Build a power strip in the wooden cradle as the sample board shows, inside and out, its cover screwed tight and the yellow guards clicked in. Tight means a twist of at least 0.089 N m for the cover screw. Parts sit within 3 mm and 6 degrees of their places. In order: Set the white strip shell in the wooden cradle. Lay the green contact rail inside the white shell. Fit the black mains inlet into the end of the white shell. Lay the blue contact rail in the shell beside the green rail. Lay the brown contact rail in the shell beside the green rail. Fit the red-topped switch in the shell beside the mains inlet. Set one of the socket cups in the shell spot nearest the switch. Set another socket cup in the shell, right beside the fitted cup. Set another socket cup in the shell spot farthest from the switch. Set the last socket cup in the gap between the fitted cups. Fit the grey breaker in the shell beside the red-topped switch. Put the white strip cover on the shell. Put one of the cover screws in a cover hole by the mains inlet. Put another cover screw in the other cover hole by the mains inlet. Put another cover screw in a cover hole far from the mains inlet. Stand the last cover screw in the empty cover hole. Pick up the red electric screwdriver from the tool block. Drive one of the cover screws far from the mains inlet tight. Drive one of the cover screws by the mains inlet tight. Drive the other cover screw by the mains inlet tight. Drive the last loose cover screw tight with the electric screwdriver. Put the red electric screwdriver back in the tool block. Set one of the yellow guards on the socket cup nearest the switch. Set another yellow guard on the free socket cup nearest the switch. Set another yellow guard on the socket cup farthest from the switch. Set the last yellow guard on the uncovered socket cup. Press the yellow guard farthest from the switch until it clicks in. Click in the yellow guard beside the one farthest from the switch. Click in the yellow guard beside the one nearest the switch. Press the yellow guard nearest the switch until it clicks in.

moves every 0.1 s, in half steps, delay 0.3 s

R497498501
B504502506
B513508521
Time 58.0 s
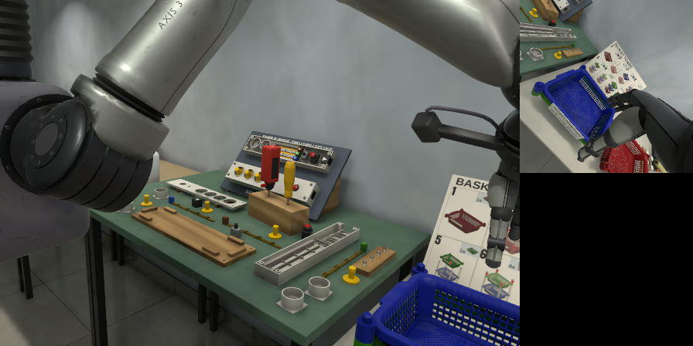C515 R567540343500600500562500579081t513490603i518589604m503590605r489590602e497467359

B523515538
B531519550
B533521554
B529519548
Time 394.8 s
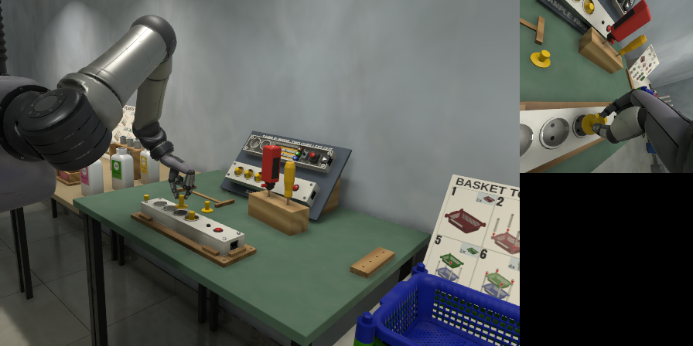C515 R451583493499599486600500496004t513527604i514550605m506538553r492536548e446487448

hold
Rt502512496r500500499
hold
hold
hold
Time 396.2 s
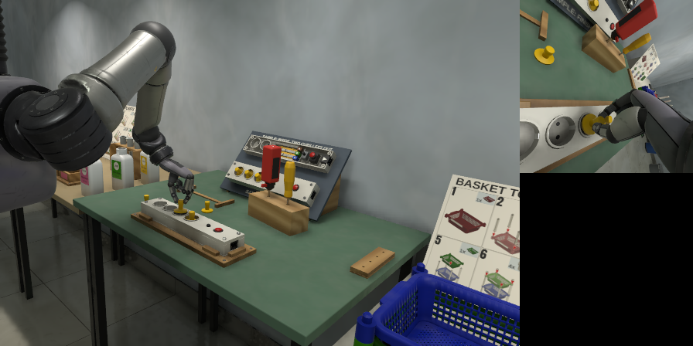C515 R451586493500599485600500496004t513527604i514550605m506538553r492536547e445489450

R499508493518500499500
R501510489520500500500
R498510490518500499500
R498510490513500500500e501496498
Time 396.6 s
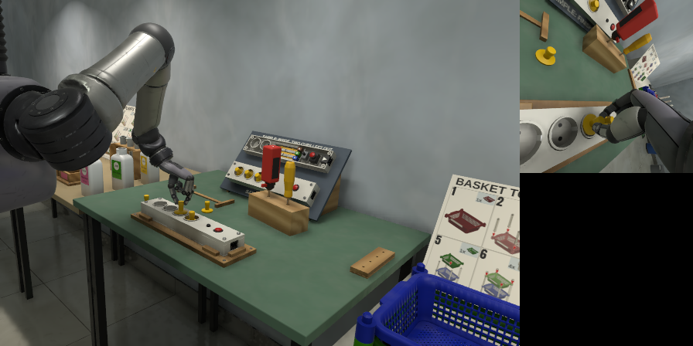C515 R451587494500599487600499496004t513527604i514550605m506538553r492536547e444489450

R498510495
R499510497
hold
hold
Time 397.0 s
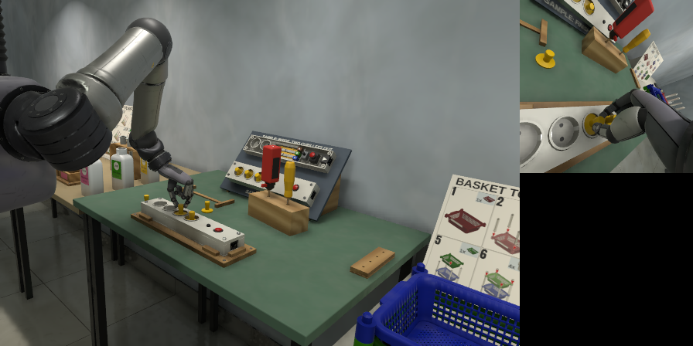C515 R451589493501600497600499496004t513527604i514550605m506538553r492536547e443487449

hold
hold
hold
hold
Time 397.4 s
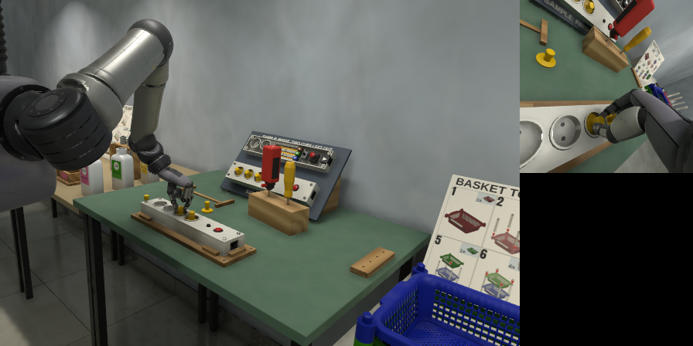C515 R451590493501600499600499496004t513527604i514550605m506538553r492536547e444488450

R499500497
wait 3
Rt501506498i501494498
Rt499500500i500499500
Rt500499500i500502500
R500500500t500497500i500503500
Rt500497500i500504500
Rt500497500
Ri500503500m500499502r500499502
Ri499503500m500500505r500499504
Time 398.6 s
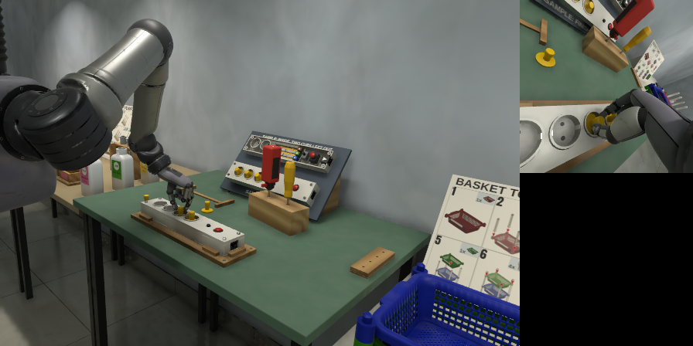C515 R451590492501600498600499496007t513525604i514552605m506538553r492536547e444488450

Rt500499500m500500505r500499504
Rm500500505r500499505
R495490502500496500500m499500502r500499505
R490472507500492500500m499500502
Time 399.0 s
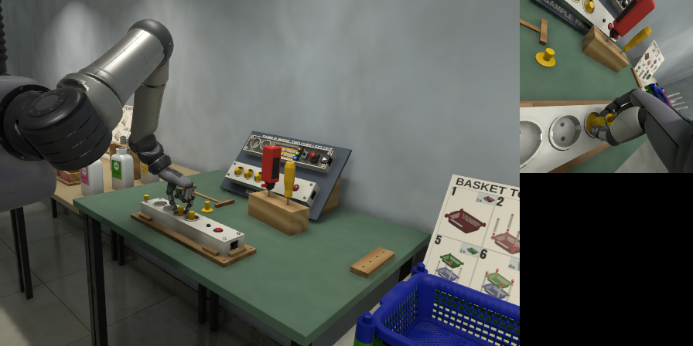C515 R451590492501600498600499496011t513522604i513556605m506537555r492535548e444488450

R479462521500480500500m500500502
R464464541500462500500m500500502r500500501
R451476555500446500500t500497500i500503500m500500502
R445486563500434500500e484500501
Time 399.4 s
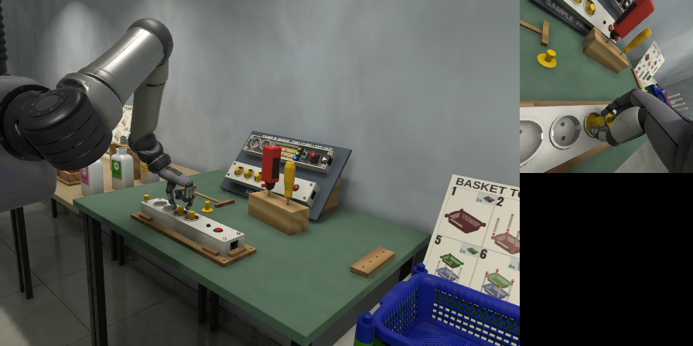C515 R451590493501600498600499498013t513522604i513557605m505537559r492534554e444487449

R445494563502430501500e489504504
R448496562502428501500m500500501e494506504
R449498560502428501500e496506505
R449498558502426501500e499508506
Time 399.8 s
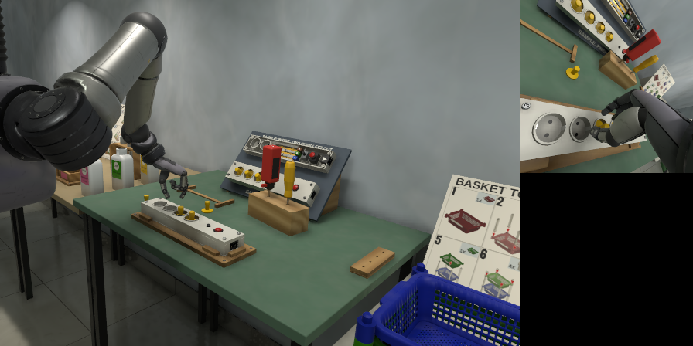C515 R444584501501600498597499525016t513520604i513559605m505537562r492534555e441485449

R449498558502426501500t500499501e504510506
R450500556500426500500e507514508
R452500557500428500500e511518509
R452500557502428501500e515524511
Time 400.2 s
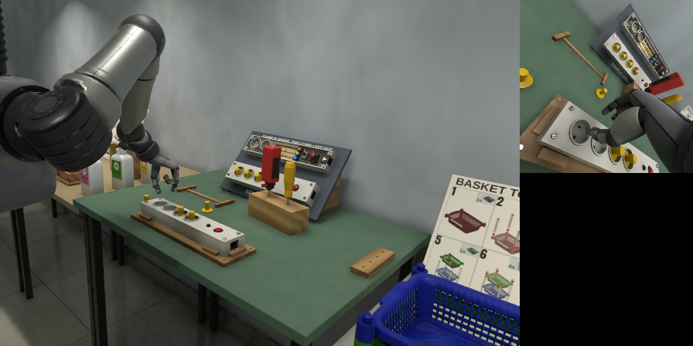C515 R435584511501600499578500562017t513519604i513560605m505537562r492534555e440486449

R451502559502428501500
R449504560502428501500
R448510562502430501500
R447516564500432500500
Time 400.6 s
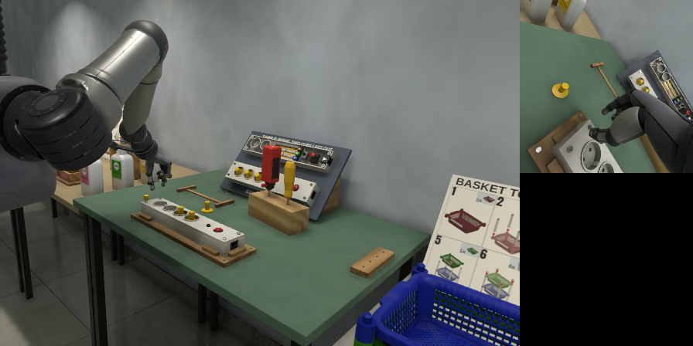C515 R427584521501600499545500589018t513518605i513560605m505537562r492534555e441489451

R454524558500442500500
R464530545502456501500
R479528528502472501500
R488518512
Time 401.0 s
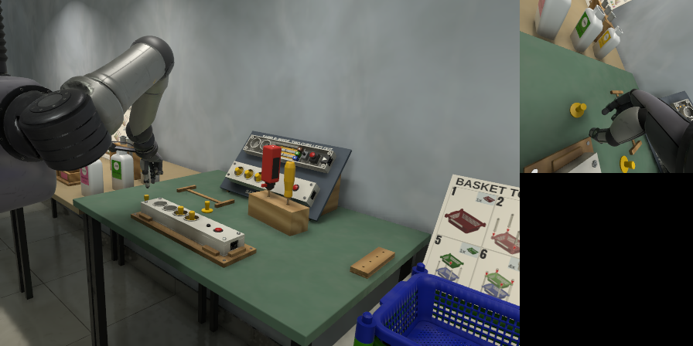C515 R420586530501600500511500599018t513518605i513560605m505537562r492534555e444497454

hold
hold
hold
hold
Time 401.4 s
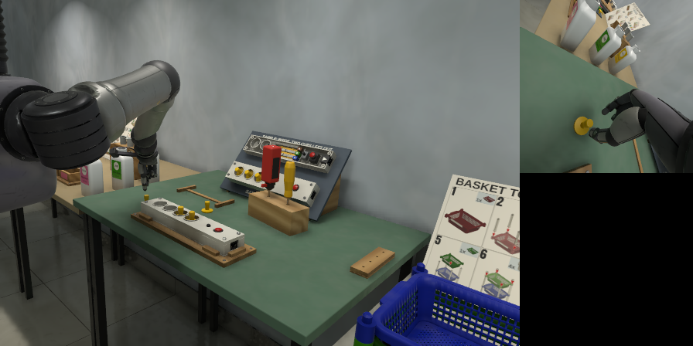C515 R414591538500600500486500599018t513518605i513560605m505537562r492534555e446508457

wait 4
R501516498
R501534498t500506500i500496500
R501544498i500495500
R500540500t500506500
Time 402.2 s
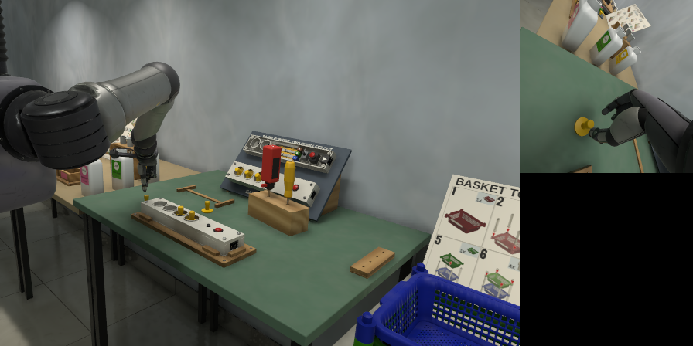C515 R414591538500600500485500599018t513518605i513560605m505537562r492534555e446508457

R498526499t500505500i500495500
Rt500505500i500495500
Rt500506500i500495500
Rt500506500i501495500
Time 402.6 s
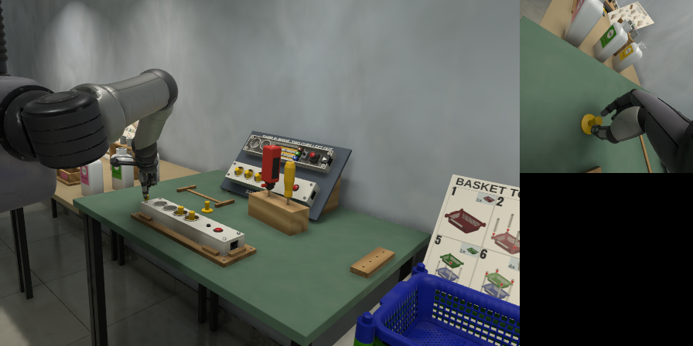C515 R414598538500600500485500599010t513524605i513556605m505537562r492534555e444512458

Rt500503499i500497499
Rt500508497i501492497m500500498r500500499
Rt501512495i502488495m500500497r500500497
Rt501513495i502487496
Rt501514495m500500497
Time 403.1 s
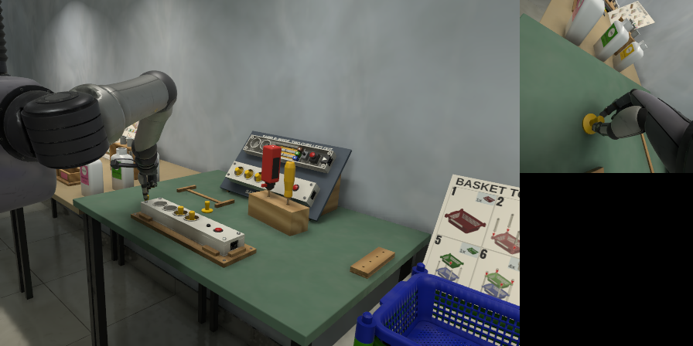C515 R414599538500600500485500599004t513528605i513553606m505537562r492534555e444513459

Rr500500498
Rt501513496m500500497r500500498
Rr500500498
R499488497
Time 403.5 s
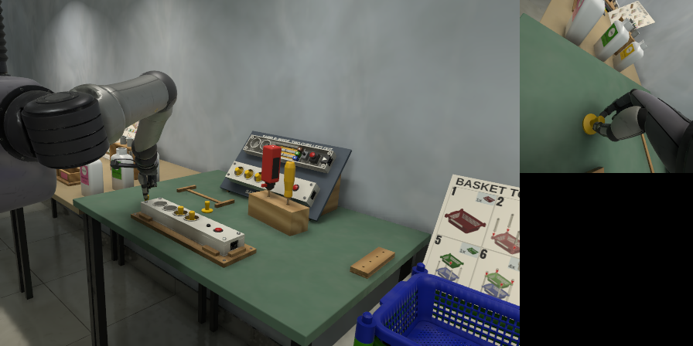C515 R414599538500600500485500599003t513529604i513552605m505537559r492534552e444513459

R502468496t502513496m500500498r500500498e514482493
R506442487499506497500e515454487
R513416475500514496500
R523412453500522491500m500500498r500501498
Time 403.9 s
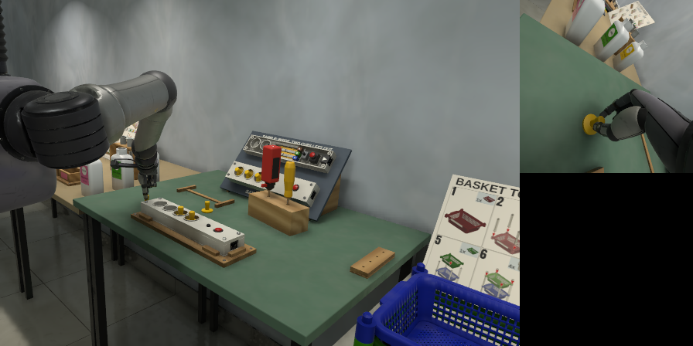C515 R414599538500600500485500599003t512529604i513552605m505537557r492534550e444512459

R537424429501528489500
R550448410500532487500e485392451
R557470399500534487500e489410451
R560488398500534487500m500501499r500501500e498432455
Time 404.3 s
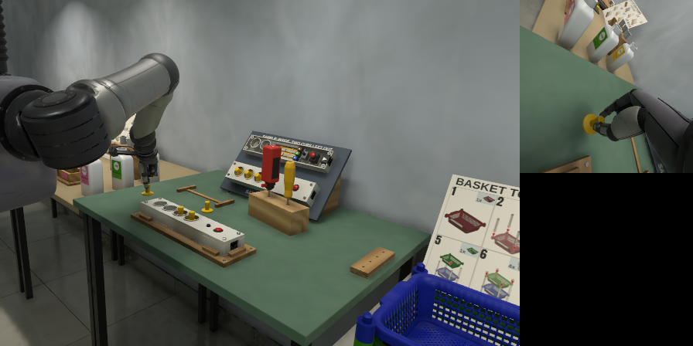C515 R416587534502600500491500600003t512529604i513552605m505537555r492534548e445501456

R558498401499530488500e506448463
R545510421498522490500e509470476
R528520449499514493500
R512524473
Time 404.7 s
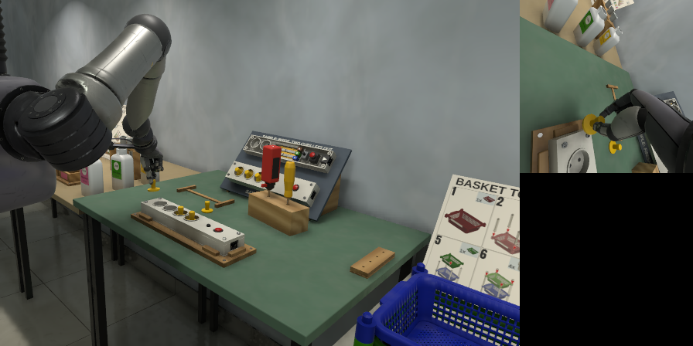C515 R425581519510600499510500599003t513529604i513552605m505538554r492535547e443485448

R505518489
hold
hold
hold
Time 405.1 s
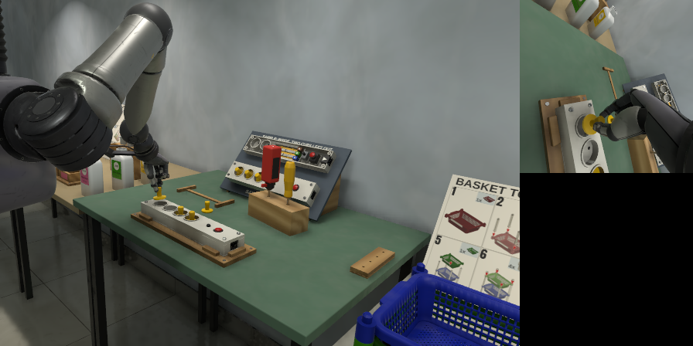C515 R431583508514599498520499598003t513529604i513552605m506538553r492536547e445482445

hold
hold
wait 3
R498500499
R498506499505500498500
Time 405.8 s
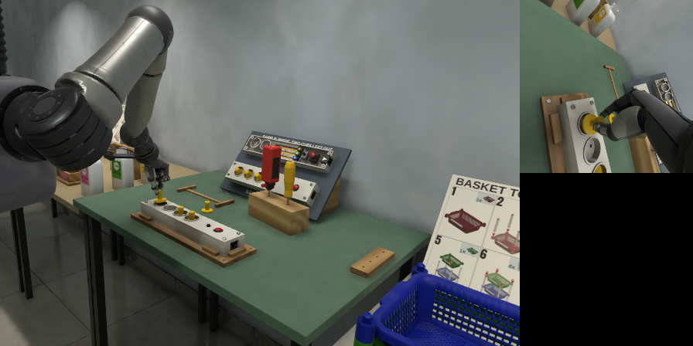C515 R432584508514599497521500598003t513529604i513552605m506538553r492536547e445482445

R497508501506500496500
R496508500
R496506500
R494504499
R496504500503500503500
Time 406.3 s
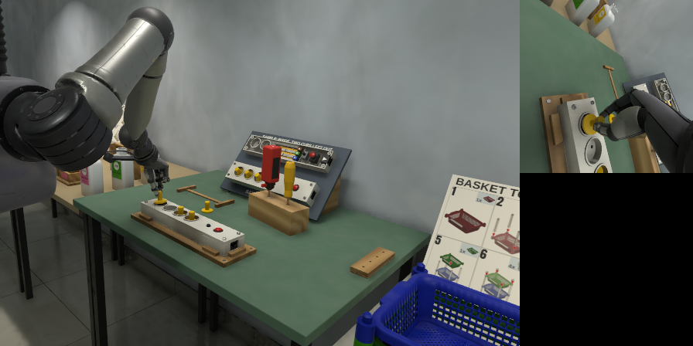C515 R432585508515599499521497598003t513529604i513552605m506538553r492536547e445483446

R498506499503500508500
R503508497502500514500
R508510497503500517500
R510510498505500518500
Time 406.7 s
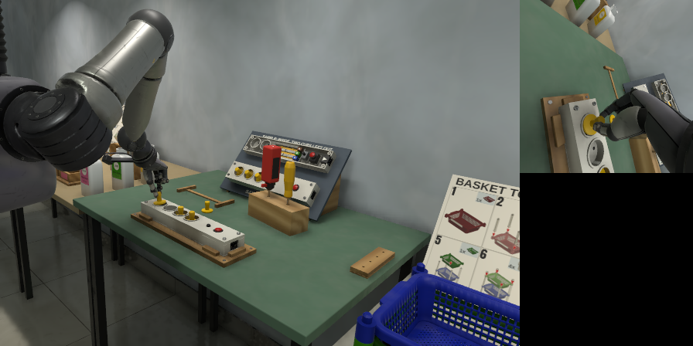C515 R431586508515599501521496598003t513529604i513552605m506538553r492536547e445484447

R507512499504500515500t503512496i502487495
R505512498502500510500
R501510498
hold
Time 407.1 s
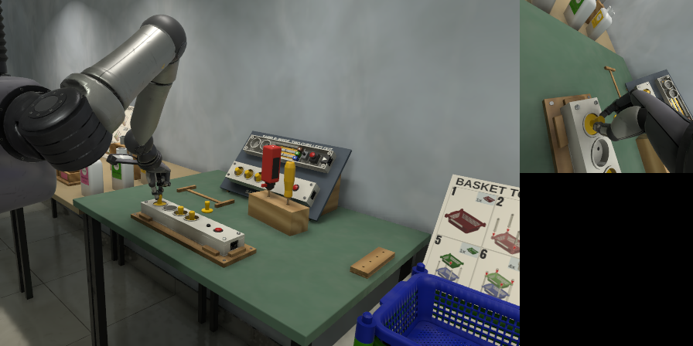C515 R432588508506600503521496598003t513529604i513552605m506538553r492536547e451486446

R498504499
hold
hold
Rt501512496i502488496
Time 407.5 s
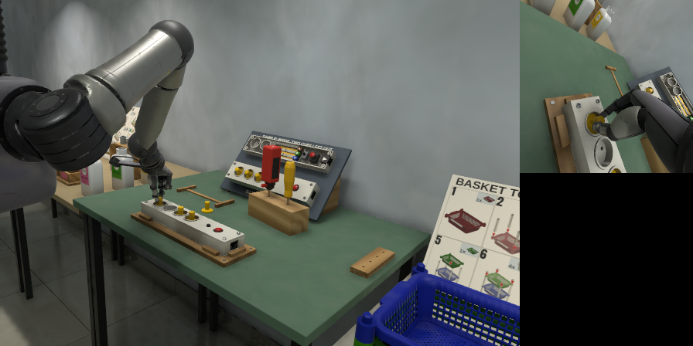C515 R432590508502600503521496598004t514528605i513551605m506538553r492536547e455488446

Rt500506498i501494498
Rt500499500i500501500
Rt500498500i500502500
Rt500497500i500502500
Rt500496500i500503500
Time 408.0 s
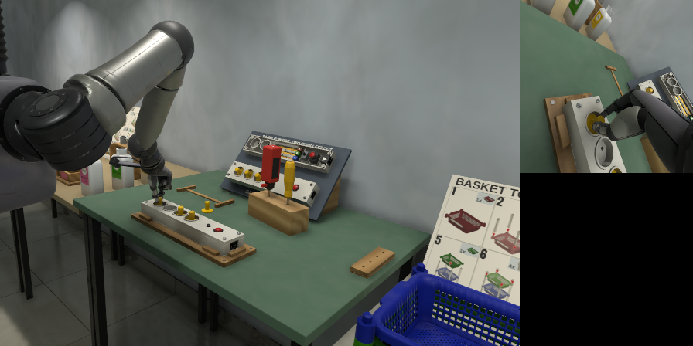C515 R432590508502600503521496598004t514528605i513551605m506538553r492536547e455489446

Rt500495500i500505500m500499502r500499502
Ri500503500m500499503r500499504
Rm500500505r500498505
Rt499499500m500500505r500499505
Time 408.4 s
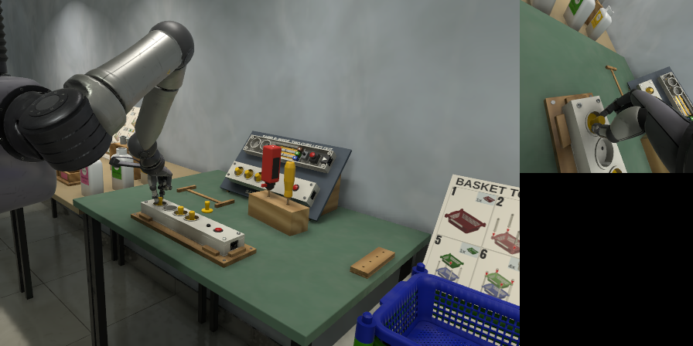C515 R432590508502600503521496598008t514525605i513554605m506538553r492536547e455489446

Rm500500505r500499504
Rm500500502r500500503
Rm500500502
R504486502500502500500
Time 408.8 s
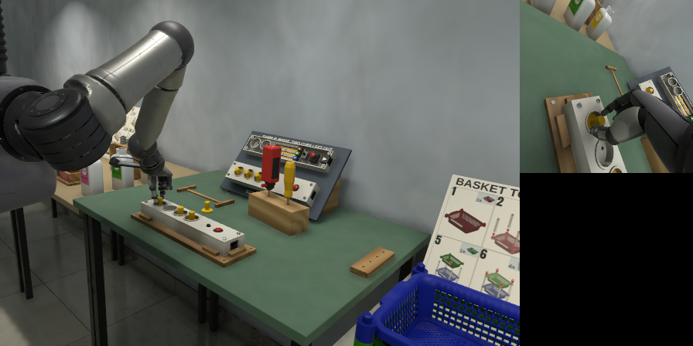C515 R432590508502600503521496598013t513522605i513557605m506538558r492534552e455489446

R510468507500506500500
R528462521499516502500m500500501
R551466538499530502500t500499500i500501500e475480497
R569478551499544502500t500497500i500503500
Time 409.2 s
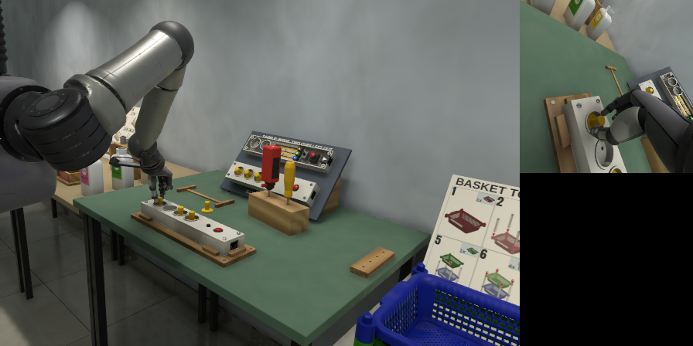C515 R432590508502600503521496598013t513521605i513557605m506537561r492534555e455488446

R579488558497552501500m500499501
R581496559497556501500
R581500559499556502500
R579508558498554504500
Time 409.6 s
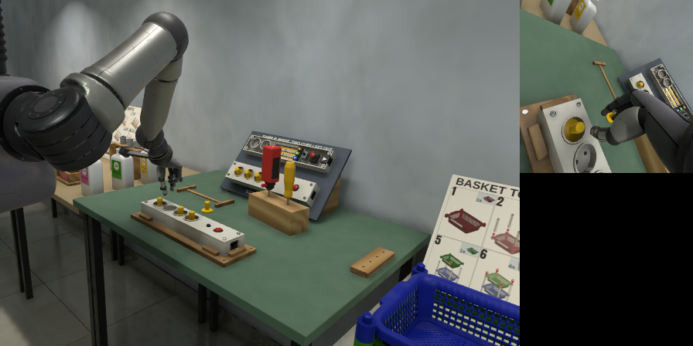C515 R440585513502600502535497594015t513520605i513558605m506537561r492534555e452485445

R577516557498552504500
R565528545499544502500
R547538532500530500500
R527534517500518500500
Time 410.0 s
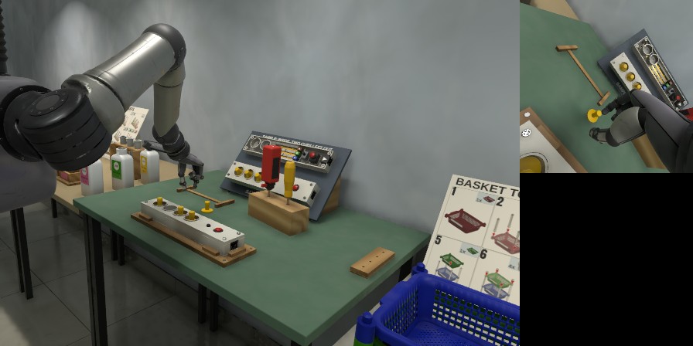C515 R452584522501600501560499580017t512518605i513560605m506536562r492534555e451491449

hold
hold
hold
hold
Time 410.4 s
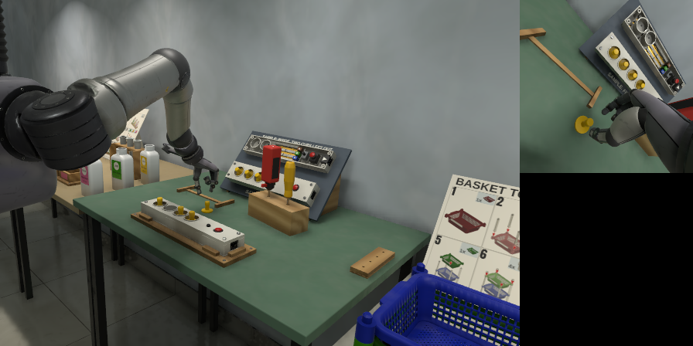C515 R463590530500600499578501563017t512518605i513560605m506536562r492534555e452502454

hold
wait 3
R498516499
R500534500501500498500t500505500i500496500e501526507
R500544500t500506500
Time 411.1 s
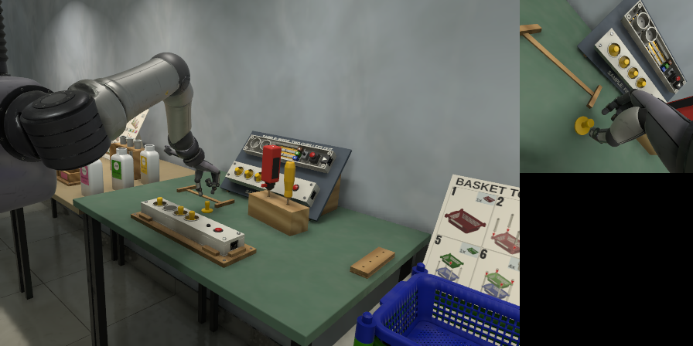C515 R463591530500600500579501562017t512518605i513560605m506536562r492534555e452503454

R500540500t500506500i500496500
R498526499t500505500i500495500
Rt500504500
Rt500505500i500495500
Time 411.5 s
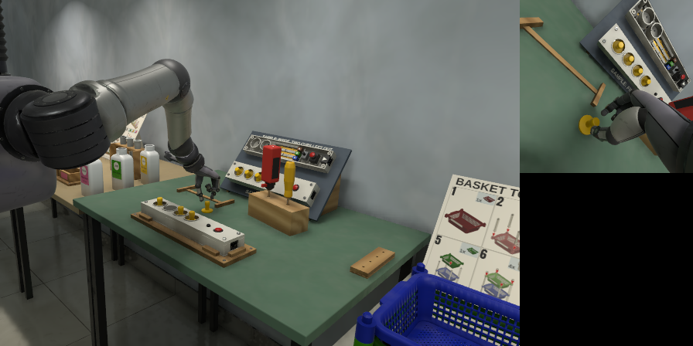C515 R463596530500600500579500562011t513523605i513557605m506536562r492534555e452506455

Rt500505500i500495500
Rt500501500i500498500
Rt501505498i501495498
Rt501510496i502490496m500500498r500500498
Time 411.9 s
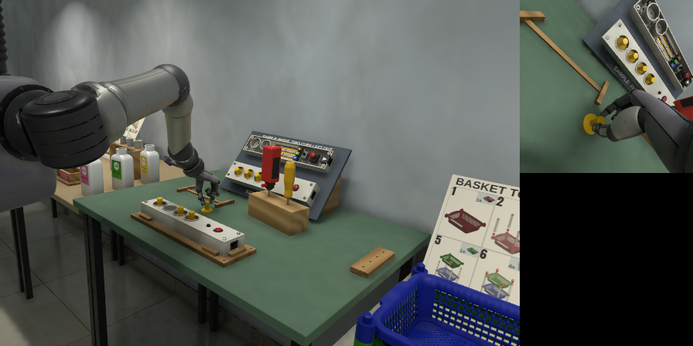C515 R463599531500600500579500562005t513527605i513553605m506536562r492534555e451509456

Rt501514495i502488495m500500497
Rt501513496r500500497
Rm500500497
Ri502489497m500500497r500500498
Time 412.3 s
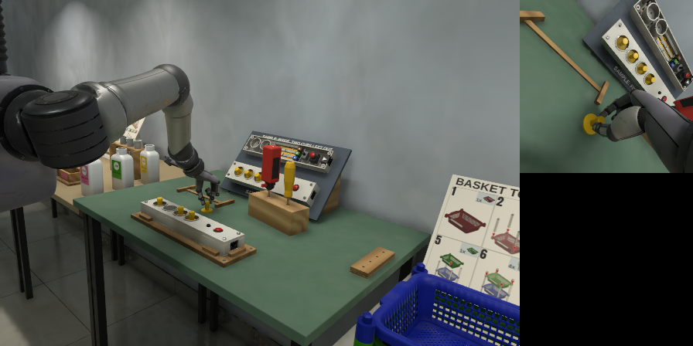C515 R463599530500600500579500562003t513528604i513551605m506536561r492534554e451509456

Rr500500498
R497484497t501512496m500500497r500500498
R496460494
R485430480499500497500t501511496i501488496m500500497r500500498
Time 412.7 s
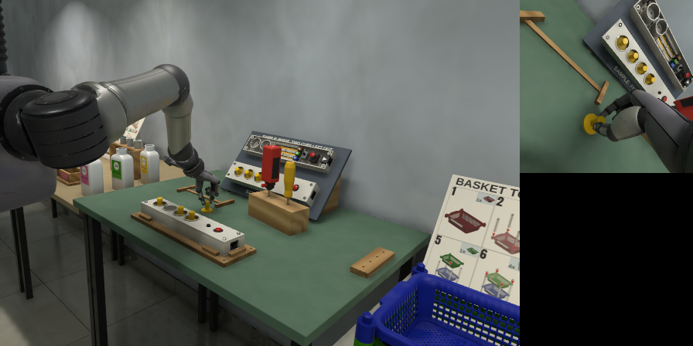C515 R463599530500600500579500562003t513529604i514552605m506536558r492534552e451509456

R468406459495500496500
R446406431490500493500e482398463
R424430406486500492500m500501499r500501498e469404462
R414462390487500490500e456420467
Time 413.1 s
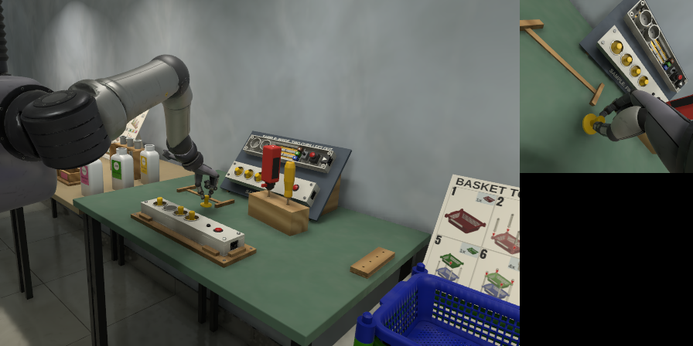C515 R462592529501600500578499562002t513529604i514552605m506536555r492534549e451504455

R409490386487500490500e448438474
R420508400489502491500
R440520424r500501500
R464520453495502498500
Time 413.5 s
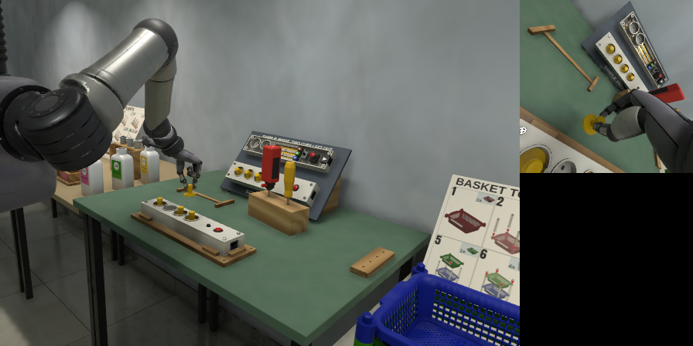C515 R450581514506600493579500562003t513529604i513552605m506537553r492535547e446488449

R482514476
R493506490
R497502497
hold
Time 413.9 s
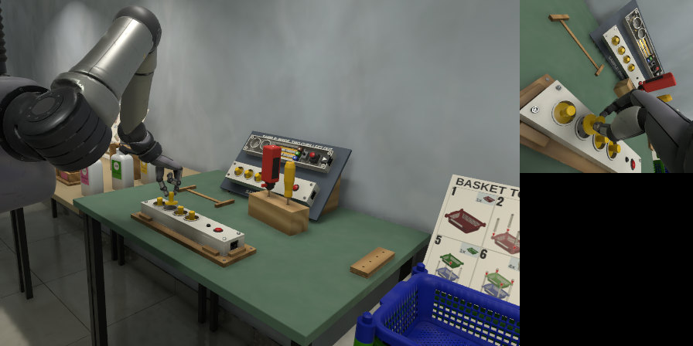C515 R441584502509599489579499561003t513529604i513552605m506537553r492536547e439483447

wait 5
R498502499501498498500
R498504499501498492500e497508507
R496508498502500490500
R496508500e507514510
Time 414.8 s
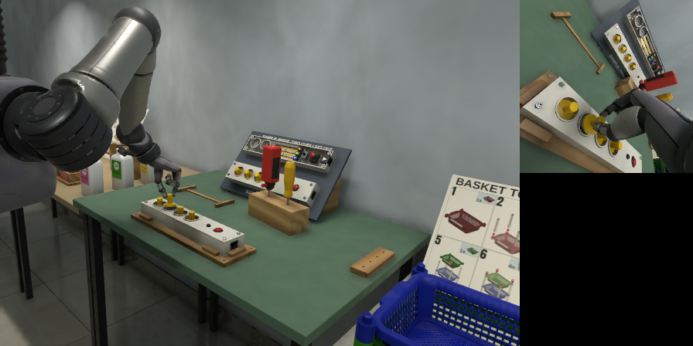C515 R441584501509599489579500561003t513529604i513552605m506537553r492536547e438483447

R497508501e512514508
R497504503
R497504501504500502500
R498504499508500506500
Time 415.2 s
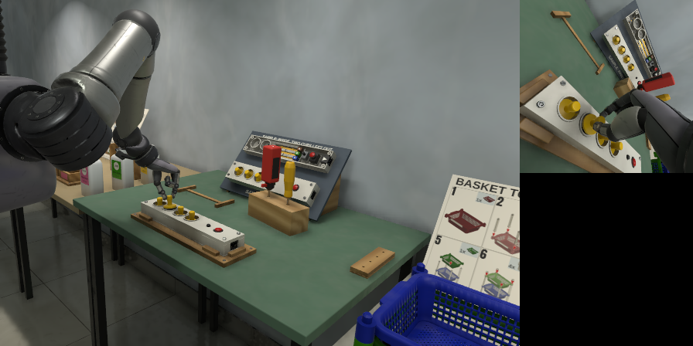C515 R440586501513599490579496561003t513529604i513552605m506537553r492536547e438484448

R502508496511500509500
R505508494515500511500
R506510492515500511500
R503512493511500509500
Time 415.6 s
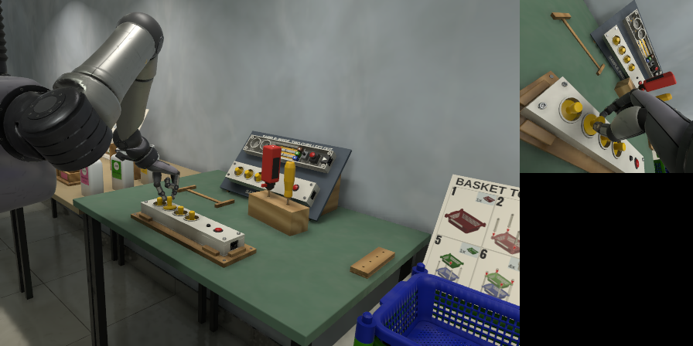C515 R440587501512599491579496561003t513529604i513552605m506537553r492536547e439485449

R501512494
R500510496503500503500
R501508498
hold
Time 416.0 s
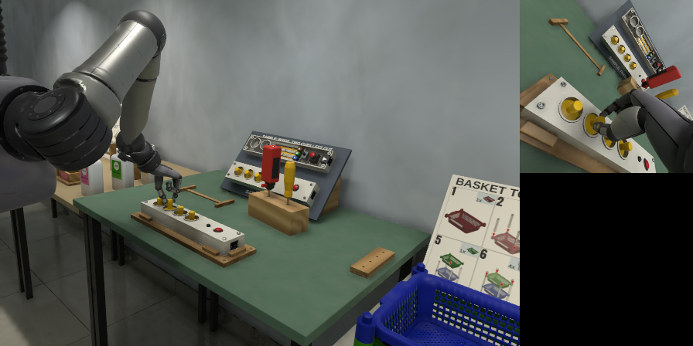C515 R441589501505600500579496561003t513529604i513552605m506537553r492536547e441484448

hold
R498500499
hold
hold
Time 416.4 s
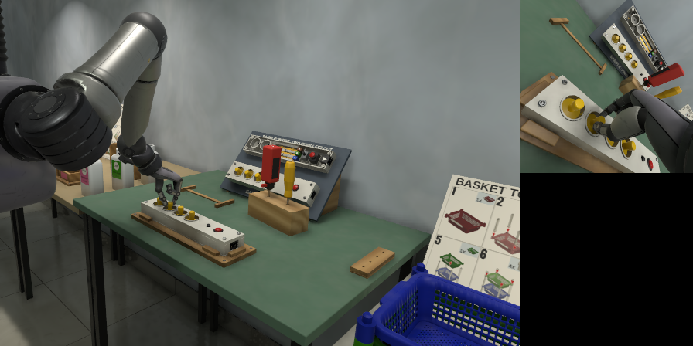C515 R441590500504600501579496561003t513529604i513552605m506537553r492536547e441485448

Rt501508498i501491497
Rt500502499i500497499
Rt500499500i500501500
Rt500498500i500502500
Rt500497500i500503500
Rt500495500i500504500
Rt500495500i500504500m500499504r500499504
Ri500502500m500500505
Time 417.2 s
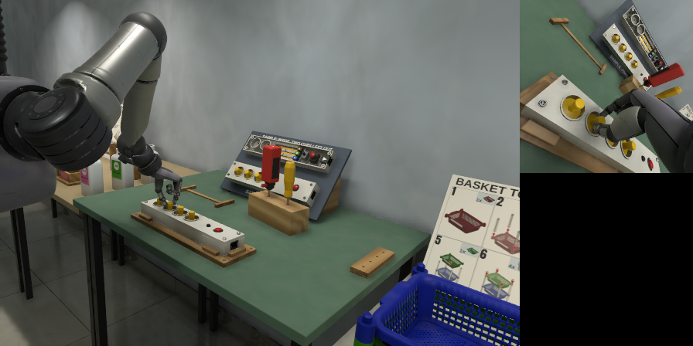C515 R441590500504600501579496561006t513527604i513553605m506537553r492536547e441485448

Rm500500505r500499505
Rt500499500m499500505r500499505
Rm499500504
Rm500499503
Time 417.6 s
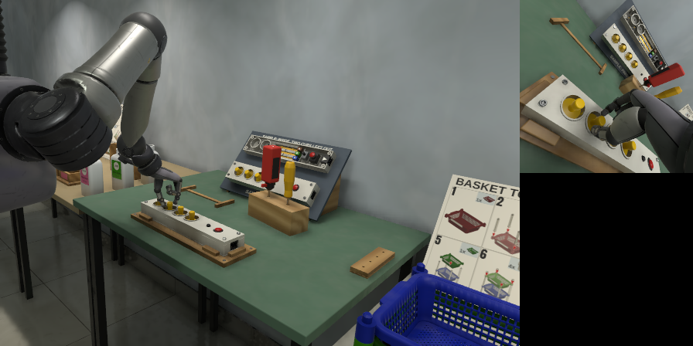C515 R441590500504600501579496561012t512522604i513558605m506537556r492535550e441485448

R500494500m500500502
R498480499
R498462499
R499452497
